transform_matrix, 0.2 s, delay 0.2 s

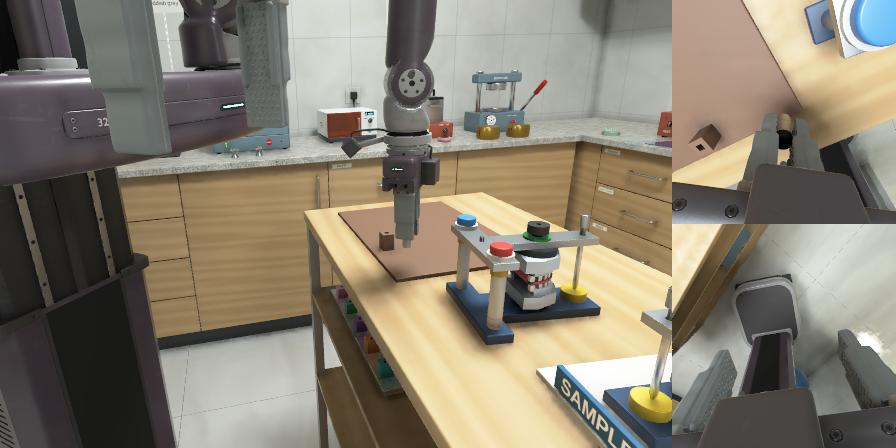R 315 -151 1165, 0 0 -100, 0 -100 0, 94. L 294 292 945, 1 1 -100, 1 -100 -1, 15. Base. Camera 489 -351 1187, -42 85 -33, 90 44 -3
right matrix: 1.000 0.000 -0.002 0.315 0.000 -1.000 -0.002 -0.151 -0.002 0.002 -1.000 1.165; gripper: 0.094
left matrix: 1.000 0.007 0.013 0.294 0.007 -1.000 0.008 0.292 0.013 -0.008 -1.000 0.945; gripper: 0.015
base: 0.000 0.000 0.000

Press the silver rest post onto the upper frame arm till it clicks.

right matrix: 1.000 0.000 -0.001 0.315 0.000 -1.000 0.000 -0.152 -0.001 0.000 -1.000 1.165
left matrix: 1.000 0.007 0.009 0.344 0.007 -1.000 0.004 0.263 0.009 -0.004 -1.000 1.011; gripper: 0.000
